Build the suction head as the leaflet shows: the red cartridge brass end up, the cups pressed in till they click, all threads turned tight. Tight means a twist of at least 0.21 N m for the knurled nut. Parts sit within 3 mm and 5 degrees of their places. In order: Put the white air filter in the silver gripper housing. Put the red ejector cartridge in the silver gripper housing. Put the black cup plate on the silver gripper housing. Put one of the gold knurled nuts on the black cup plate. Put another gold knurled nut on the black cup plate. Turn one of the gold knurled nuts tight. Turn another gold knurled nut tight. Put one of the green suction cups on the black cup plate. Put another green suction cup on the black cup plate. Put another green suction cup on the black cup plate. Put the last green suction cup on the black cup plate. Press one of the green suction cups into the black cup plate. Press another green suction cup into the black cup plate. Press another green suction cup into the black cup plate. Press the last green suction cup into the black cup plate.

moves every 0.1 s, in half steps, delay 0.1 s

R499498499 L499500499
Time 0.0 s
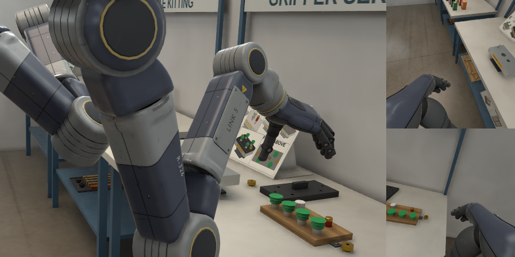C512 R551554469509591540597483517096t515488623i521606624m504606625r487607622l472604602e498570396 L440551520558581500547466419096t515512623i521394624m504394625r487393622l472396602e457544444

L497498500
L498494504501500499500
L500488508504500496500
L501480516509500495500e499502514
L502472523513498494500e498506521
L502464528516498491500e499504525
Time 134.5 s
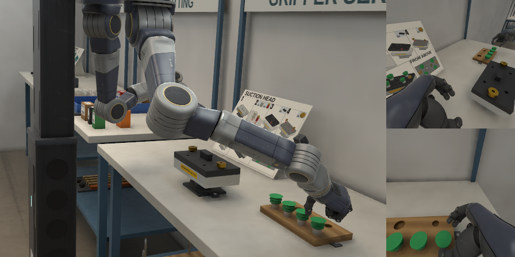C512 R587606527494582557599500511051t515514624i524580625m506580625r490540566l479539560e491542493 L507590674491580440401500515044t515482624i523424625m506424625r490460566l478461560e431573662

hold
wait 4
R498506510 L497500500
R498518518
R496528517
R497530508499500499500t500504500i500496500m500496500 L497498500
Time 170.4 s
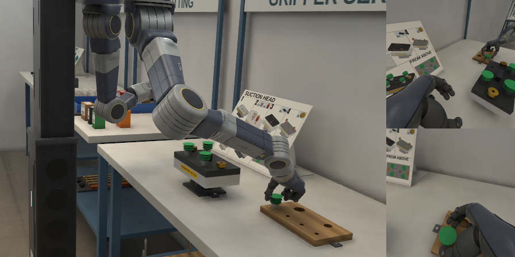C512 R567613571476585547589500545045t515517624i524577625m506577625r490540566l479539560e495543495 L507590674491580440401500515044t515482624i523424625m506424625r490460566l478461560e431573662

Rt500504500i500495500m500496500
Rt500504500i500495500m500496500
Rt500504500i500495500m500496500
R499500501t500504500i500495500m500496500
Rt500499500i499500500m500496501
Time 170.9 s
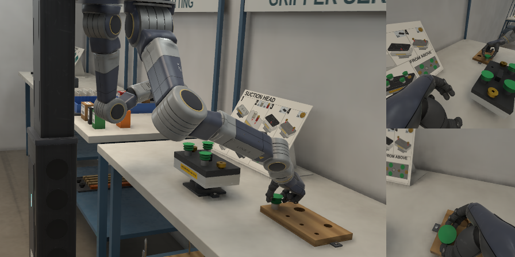C512 R568614570477585547590500544033t515522625i524570626m506570625r490540566l479539560e495544496 L506590674491580440401500515044t515482624i523424625m506424625r490460566l478461560e431573662

Rm500496501
Rt500502500i500498500m500501500
Rt500511498i500494499m500498498r500500499l500500499
Rt501518496i499491498m500495497r500500497l501500497
R497496500t501520495i499490497m500492497
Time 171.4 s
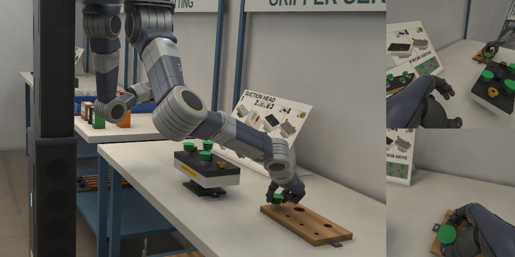C512 R568615571477585547590500544030t515523625i524569626m506568625r490540565l478539559e495544496 L506590674491580440401500515044t515482624i523424625m506424625r490460566l478461560e431573662

R497486500t502518495i499489497r500500497l501501497
R497474500t502519495r500500497l501500498e506480489
R496460504m499492497l500500498e506470483
R490448509t503519495i498489497r500500497l500500498e507464480
R478440520l500500498e507456475
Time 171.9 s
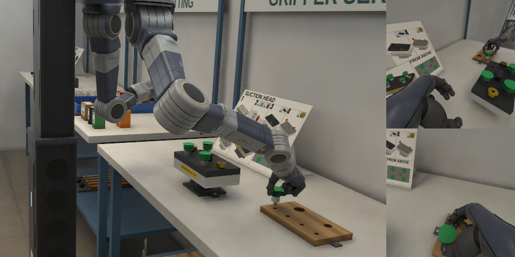C512 R567608571477585547590500544029t515524624i524569625m506567624r490540561l479540555e496540493 L507590674491580440401500515044t515482624i523424625m506424625r490460566l478461560e431573662

R463436534t503520495i498488497r500501497l500501498e511446474
R451440547m500492498l500501498e519438477
R442446555499500499500e529436484
R438452562r500501499l500501499e524458494
R435458565
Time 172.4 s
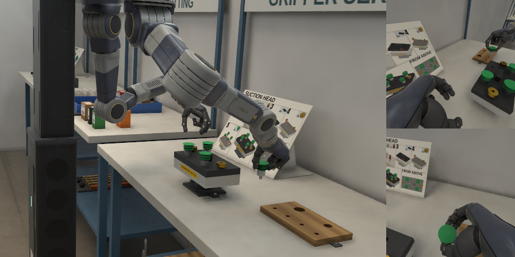C512 R555592583477586546590500544028t515524624i524568625m506566625r490541557l479541552e500524487 L506590674491580440401500515044t515482624i523424625m506424625r490460566l478461560e431573662

R433466566
R435472565500500500500r499501499l500501499
R438482562
R442490555
R454504545
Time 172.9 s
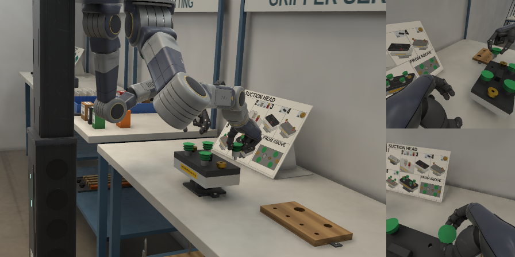C512 R538585601477585547590500544028t515524624i524568625m506566625r490542556l478542551e496536491 L506590674491580440401500515044t515482624i523424625m506424625r490460566l478461560e431573662

R466514534
R479520519
R491520505
R497512500
R497504500500500497500
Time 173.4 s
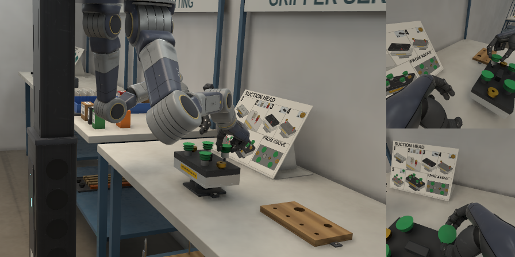C512 R532589607477586547590500544028t515524624i524568625m506566625r490542556l478542551e492546497 L506590674491580440401500515044t515482624i523424625m506424625r490460566l478461560e431573662

hold
R499498499500500500500
R499498499
hold
hold
R499500499497500500500
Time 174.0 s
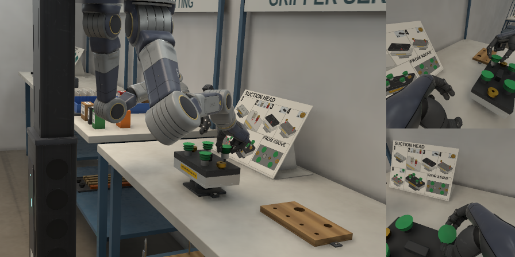C512 R532589607478586546590499544028t515524624i524568625m506566625r490542556l478542551e492547497 L506590674491580440401500515044t515482624i523424625m506424625r490460566l478461560e431573662

R499502499
R499504499
R497506497
R499504499
R499504499
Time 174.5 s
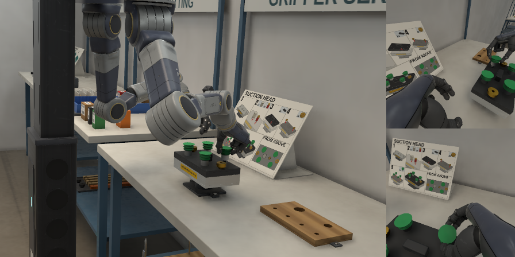C512 R532590606478586545590500544028t515524624i524568625m506566625r490542556l478542551e492547497 L506590674491580440401500515044t515482624i523424625m506424625r490460566l478461560e431573662

R497504500
R497504500
R497506500
R497506500
R497506500
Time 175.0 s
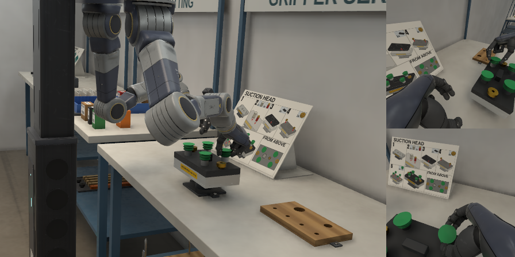C512 R532592606478586545590500544028t515524624i524568625m506566625r490542556l478542551e491547497 L506590674491580440401500515044t515482624i523424625m506424625r490460566l478461560e431573662

R499508499
hold
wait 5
R499500499
hold
hold
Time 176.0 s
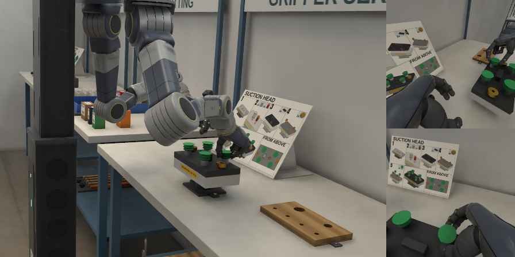C512 R532593606478586545590500544029t516524624i524569625m506566625r490542556l478542551e491547498 L506590674491580440401500515044t515482624i523424625m506424625r490460566l478461560e431573662

Rt500510498i499494499m500497499
Rt499500500i500499500m500499500
Rt500498500i500501500m500501500
Rt500498500i500503500m500503500
Rt500497500i500504500m500504500
Rt500493500i500508500m500509500r500499502l500499501
Rt500494500m500509500r501497503l501498505
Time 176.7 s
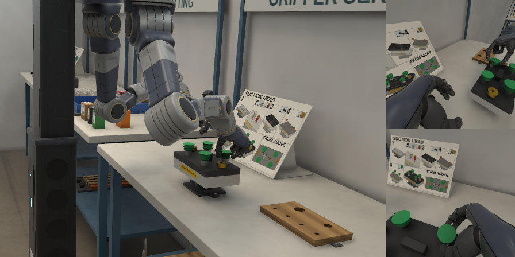C512 R532594606478586545590500544037t515520625i524573626m506570625r490542556l478542551e491547498 L506590674491580440401500515044t515482624i523424625m506424625r490460566l478461560e431573662

Rr500499506l500499503
Rr500499504l501498505
Rr500500503l500500503
Rr500500502l500500502
Rr500500502l500500502
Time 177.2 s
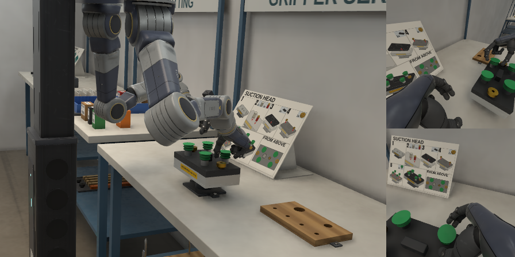C512 R532593606478586545590500544048t515515624i524578626m506578625r490540562l478540557e491547498 L506590674491580440401500515044t515482624i523424625m506424625r490460566l478461560e431573662

R497498500r500500502
R497496500r500500502
R497490500r500500502
R499478499l501499501
R499472499
R497472500
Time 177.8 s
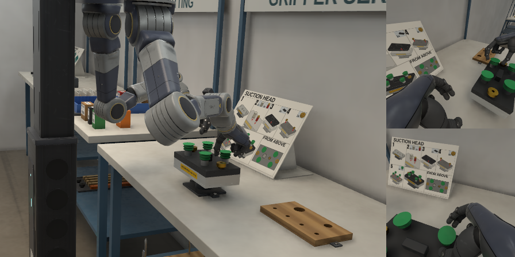C512 R532591606478586545590500544049t515515624i524578626m506578625r490540566l478539559e492547497 L506590674491580440401500515044t515482624i523424625m506424625r490460566l478461560e431573662

R497480500499498499500t500505500i500494500m500495500
R496490501497492497500
R497496503497484497500t500505500i500494500m500495500
R497498503496476496500t500505500i500494500m500495500
R497498503496470493500i500494500m500495500
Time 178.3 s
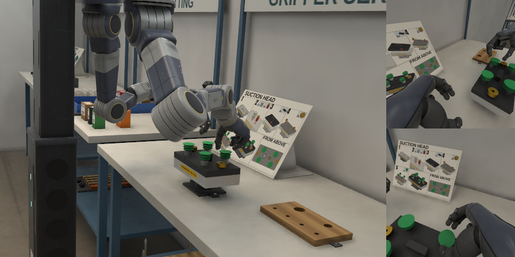C512 R532587606476587542587499550039t515519625i524572626m506573625r490540566l479539560e496543496 L506590674491580440401500515044t515482624i523424625m506424625r490460566l478461560e431573662

R497498503495468491500t500504500i500494500m500495500
R497498503495468491500t499505500i500494500m500495500
R496496504496466493500t499505500i500494500m500495500
R497498503493466493500t500505500i500493500m500495500
R496498504493466493500t500505500i500493500m500495500e565428524
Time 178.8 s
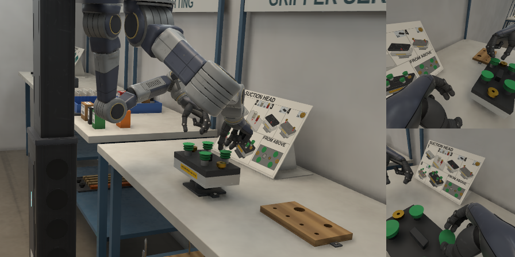C512 R531587607471591530567497574023t515526625i524563626m506565625r490540566l479539560e513527496 L506590674491580440401500515044t515482624i523424625m506424625r490460566l478461560e431573662

R496498504495466491500t500505500i500493500m500495500
R497498503495466491500t500505500i500493499m500495500
R496496504496466493500t500505500i500494499m500495500
R496496504496466493500t500506500m500495500e526482525
R494498503495470491500t500506500m500495500
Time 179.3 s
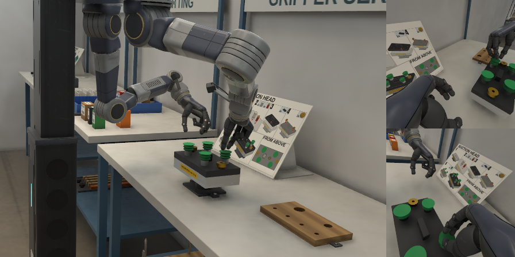C512 R531586607471595515539497592006t515533625i524552625m506558625r490540566l479539560e527512503 L506590674491580440401500515044t515482624i523424625m506424625r490460566l478461560e431573662

R493498504496474493500t500506500m500495500
R496498504496478496500t500506500m500496500
R496498501497484497500t500504499i499498500m500499499
R496504501499492499500t501508497i499496499m500497498r500501498l500500499
R497516500t501513495i498493498m500494497r500500497l500500497
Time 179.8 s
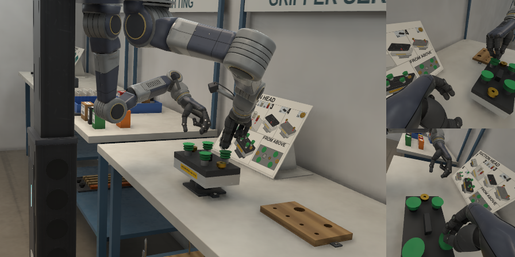C512 R530586608474597505517500599000t515541625i524551625m506551625r490540566l479539560e531512507 L506590674491580440401500515044t515482624i523424625m506424625r490460566l478461560e431573662

R497522500t501511496i498495498m500495498r500500497l501500497
R499520499t500503499i499498499m500499500r500500497
R499520496499498499500r500500497l501500498
R497524494t500505498i499497499m500500501r500501498l500501498
R500524494t501511496i499494498m500498500r500501498
